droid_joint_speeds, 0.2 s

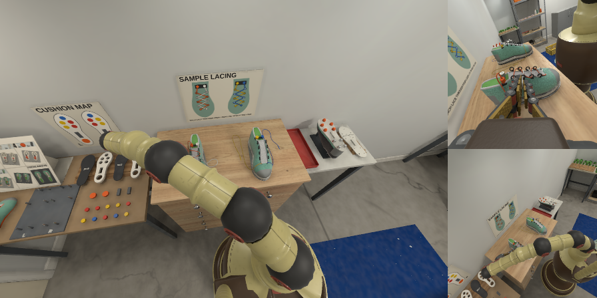R joints -49 43 30 47 -36 115 162, 507 327 1076, -9 -91 -41, -95 21 -24, 3. Torso joints 250. Camera 46 193 1731, 57 -10 -82, -16 -99 1

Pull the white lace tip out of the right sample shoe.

[-0.12, -0.51, 0.12, 0.27, 0.03, -0.51, -0.25, 1.00, 0.000]
